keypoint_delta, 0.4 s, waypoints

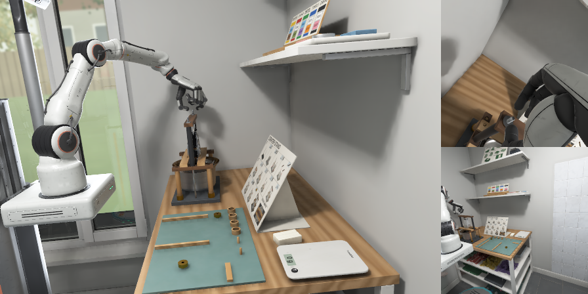R -155 173 1679, 0 100 0, 100 0 1, 17, tips 24 39 155, 24 94 156, 9 62 105, -14 57 94, -30 55 85. Base. Camera 554, -2 21 98, 100 8 0

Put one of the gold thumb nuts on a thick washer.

R500473501496501499505501499t500500500i500500500m500500500r500500499l500500500 B500500500
